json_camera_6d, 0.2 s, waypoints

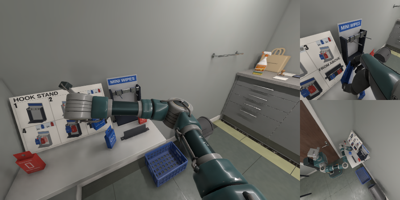R -260 70 516, -51 54 67, 52 -43 74, 51, tips 15 12 124, 21 79 125, 4 78 125, -13 72 121, -28 74 110. Base. Head -24 30. Camera 515, 0 -86 -50
{"arm": {"position": [-0.260, 0.070, 0.516], "rotation": [-0.686, -0.725, 0.060, 0.516, -0.427, 0.742], "gripper": 0.051, "thumb": [0.015, 0.012, 0.124], "index": [0.021, 0.079, 0.125], "middle": [0.004, 0.078, 0.125], "ring": [-0.013, 0.072, 0.121], "little": [-0.028, 0.074, 0.110]}, "base": [0.000, 0.000, 0.000], "head": [-0.420, 0.525]}

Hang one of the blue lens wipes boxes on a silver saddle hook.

{"arm": {"position": [-0.218, 0.033, 0.527], "rotation": [-0.599, -0.782, 0.171, 0.670, -0.373, 0.642], "gripper": 0.036, "thumb": [0.016, 0.025, 0.123], "index": [0.021, 0.073, 0.124], "middle": [0.004, 0.073, 0.124], "ring": [-0.013, 0.072, 0.121], "little": [-0.028, 0.074, 0.110]}, "base": [0.000, 0.000, 0.000], "head": [-0.418, 0.527]}
